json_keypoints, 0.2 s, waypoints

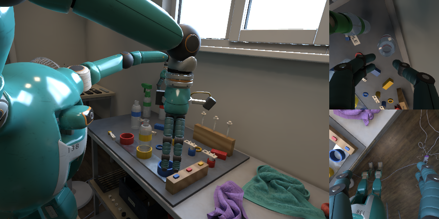R 477 -200 285, 0 0 -100, 0 -100 0, 126, tips 0 -75 146, 12 74 147, -12 74 147. L 407 688 218, -3 -2 -100, 94 35 -4, 34, tips 0 26 146, 12 -25 147, -12 -25 147. Base. Camera 470 -616 510, -4 95 -31, 99 7 8
{"right": {"points": [477.7, -199.5, 405.2, 477.2, -127.1, 284.8, 477.7, -273.2, 285.6], "thumb": [0.0, -74.9, 145.6], "index": [11.5, 73.7, 146.7], "middle": [-11.5, 73.7, 146.7]}, "left": {"points": [410.9, 690.8, 337.7, 432.5, 697.4, 216.8, 382.0, 678.6, 218.8], "thumb": [0.0, 25.9, 145.6], "index": [11.5, -25.0, 146.6], "middle": [-11.5, -25.3, 146.7]}, "base": [0.0, 0.0, 0.000]}

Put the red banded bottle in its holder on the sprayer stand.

{"right": {"points": [477.7, -199.7, 405.2, 477.2, -127.2, 284.8, 477.7, -273.3, 285.5], "index": [11.5, 73.6, 146.8], "middle": [-11.5, 73.6, 146.8]}, "left": {"points": [412.7, 703.9, 330.7, 433.9, 712.4, 209.9, 384.4, 691.6, 211.7], "thumb": [0.0, 25.6, 145.5], "index": [11.5, -25.6, 146.5], "middle": [-11.5, -25.8, 146.6]}, "base": [-0.1, -0.1, 0.000]}
